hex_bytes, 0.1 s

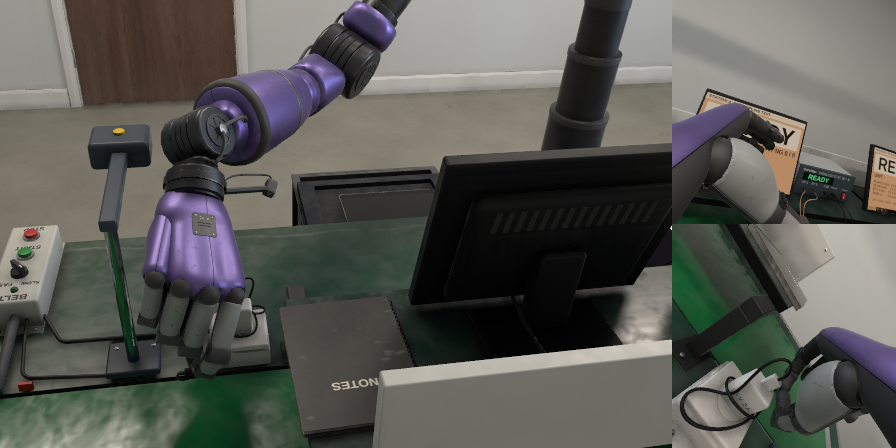R -185 731 708, -24 91 -34, 37 -24 -90, 0, tips 32 79 195, 34 104 198, 11 79 110, -18 76 98, -39 73 89. L 847 466 1036, -75 39 -53, -38 41 83, 168, tips 26 18 216, 37 -182 218, 7 -183 219, -22 -184 213, -49 -181 180. Camera 780, 2 56 83, 100 -3 0

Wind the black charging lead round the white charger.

81B80680685982878BFFF800800800800800800800800800800800800800800800800800800800800800000800800800800800800800800800800800800800800800
